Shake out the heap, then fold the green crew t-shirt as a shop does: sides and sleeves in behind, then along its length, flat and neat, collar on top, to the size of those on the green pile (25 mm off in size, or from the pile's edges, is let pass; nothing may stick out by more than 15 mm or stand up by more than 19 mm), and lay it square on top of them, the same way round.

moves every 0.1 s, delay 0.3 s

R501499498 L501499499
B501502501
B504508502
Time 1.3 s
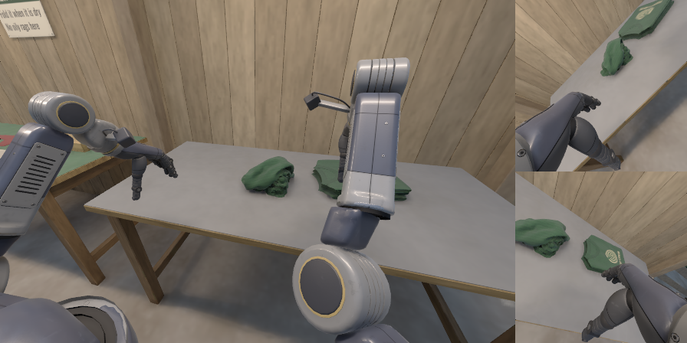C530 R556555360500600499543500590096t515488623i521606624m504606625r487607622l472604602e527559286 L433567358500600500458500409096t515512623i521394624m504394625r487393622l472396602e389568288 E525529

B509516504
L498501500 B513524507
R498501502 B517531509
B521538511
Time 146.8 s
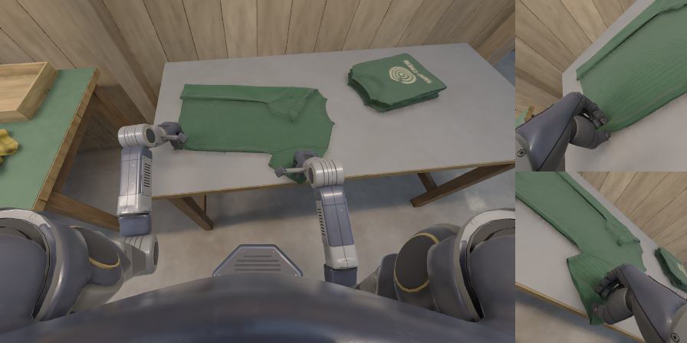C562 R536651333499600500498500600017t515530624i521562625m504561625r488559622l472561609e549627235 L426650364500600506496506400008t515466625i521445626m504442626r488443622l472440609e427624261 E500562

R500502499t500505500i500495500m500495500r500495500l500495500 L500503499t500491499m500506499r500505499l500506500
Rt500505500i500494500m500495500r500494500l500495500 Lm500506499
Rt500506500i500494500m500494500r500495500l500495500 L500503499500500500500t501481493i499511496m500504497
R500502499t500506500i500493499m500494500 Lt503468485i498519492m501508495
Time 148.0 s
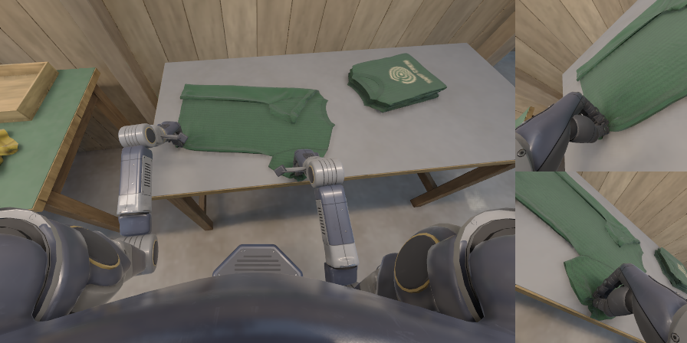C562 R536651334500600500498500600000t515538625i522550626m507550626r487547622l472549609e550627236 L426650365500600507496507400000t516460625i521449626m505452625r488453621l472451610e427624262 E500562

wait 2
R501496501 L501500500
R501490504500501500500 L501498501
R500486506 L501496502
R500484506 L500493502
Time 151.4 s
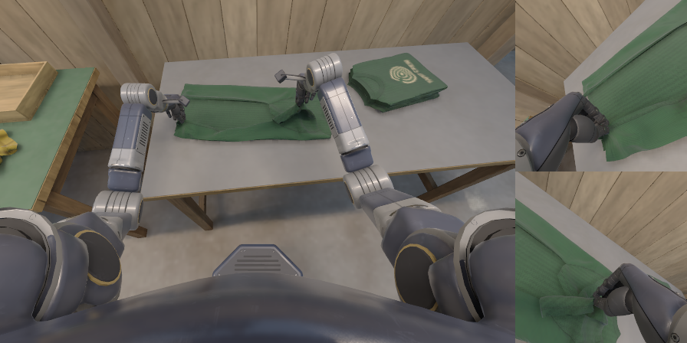C563 R539624393501600505506495600000t514540625i521550626m502549626r487547622l472549609e568606298 L427640386500600501497501400000t515460625i521449626m504452625r487453621l472451610e418611284 E500562

R501515513 L500506504
R501516511 L500506503
R501515510501501500500 L500505503500500500500
R501514509t506539479 L501505503
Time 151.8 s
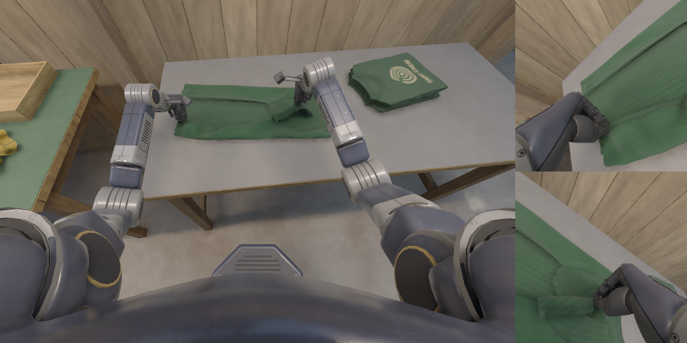C563 R540631400501600505507495600000t514540625i521550626m502549626r487547622l472549609e566604301 L427643389500600501496501400000t515460625i521449626m504452625r488453621l472451610e418610286 E500562

R501514508501500500500 L501505502
R501513507501500500500 L501505502
R501512505 L501504502499500500500
R501511504 L500504501
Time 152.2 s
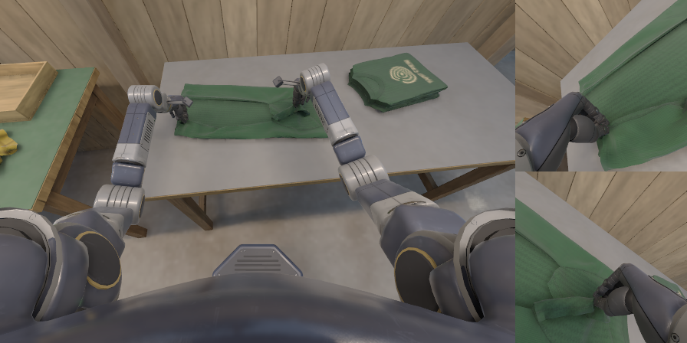C563 R540638405501600506507494600000t514540625i521550626m502549626r487547622l472549609e564603303 L427645390500600501496501400000t515460625i521449626m504452625r487453621l472451610e419609287 E500562

hold
R500501499
hold
hold
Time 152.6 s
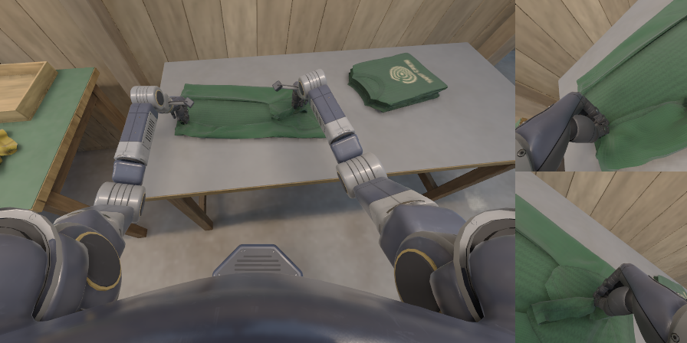C563 R540644408501600506507494600000t514540625i521550626m502549626r487547622l472549609e563602304 L427648391500600500496500400000t515460625i521449626m504452625r487453621l472451610e419609289 E500562

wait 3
R501498500 L501497500
R501496500 L501495502
R501494501 L500493503
R501494502501500500500 L500492504
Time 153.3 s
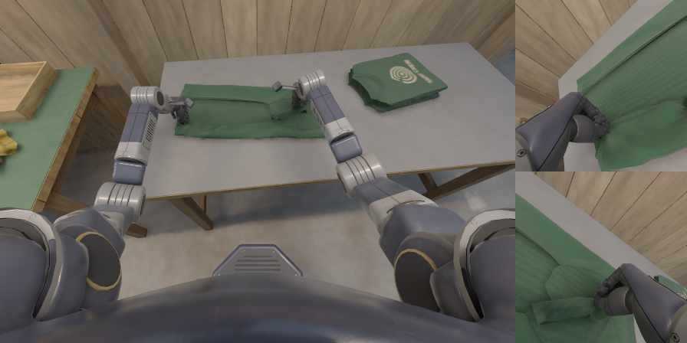C563 R540644408501600506507493600000t514540625i521550626m502549626r487547622l472549609e563602303 L427648391500600500496500400000t515460625i521449626m504452625r487453621l472451610e419609288 E500562

R501494502 L500492506
R502495502501500500500 L500493507
R502495503 L500493508
R502496503501500500500 L500494510
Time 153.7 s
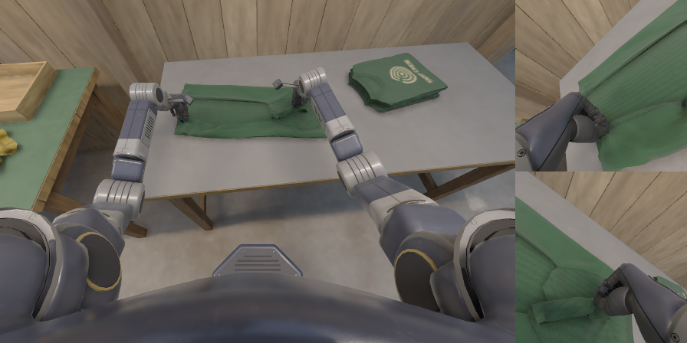C563 R540642409501600507507493599000t514540625i521550626m502549626r487547622l472549609e563601304 L427645393500600500496500400000t515460625i521449626m504452625r487453621l472451610e419607290 E500562

R502497504 L500496510
R502498504501500500500 L499497510e499488511
R502499504 L499499510
R502501503501500500500 L499501510
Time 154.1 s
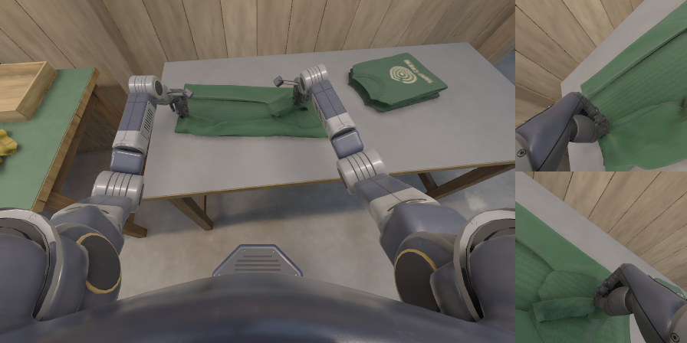C563 R541640411501600508507492599000t514540625i521550626m502549626r487547622l472549609e563600305 L427643397500600499496499400000t515460625i521449626m504452625r487453621l472451610e419604294 E500562

R502502503 L500503509
R502504503501500500500 L500504507
R501503502 L500504506
R501503501501500500500 L500504504
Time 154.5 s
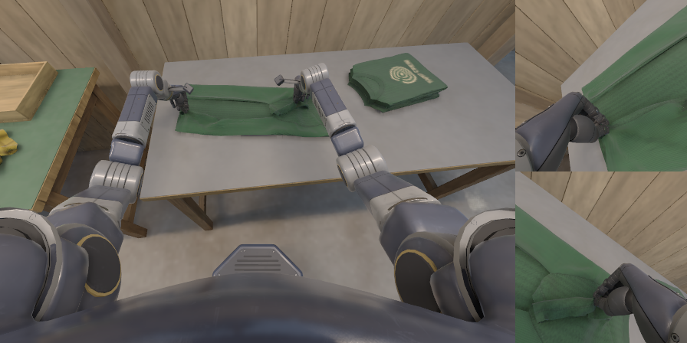C563 R542641413501600509507491599000t514540625i521550626m502549626r487547622l472549609e562598306 L426643402500600499496499400000t515460625i521449626m504452625r487453621l472451610e420599299 E500562

R501503501 L500504503
R500502500 L501503502
R500501499 L501501501
hold
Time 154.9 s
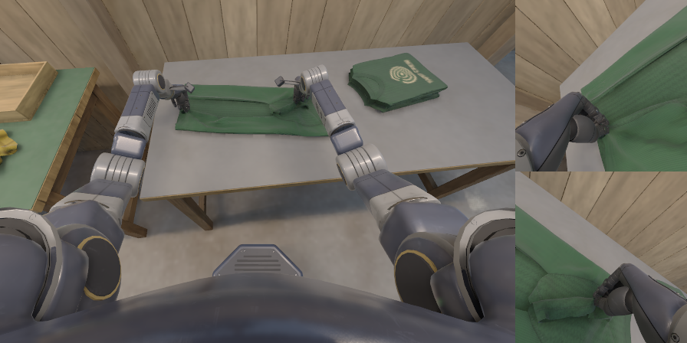C563 R542642414501599510507490599000t514540625i521550626m502549626r487547622l472549609e562598307 L426645405500600499496499400000t515460625i521449626m504452625r487453621l472451610e421597301 E500562

hold
L500499498
hold
hold
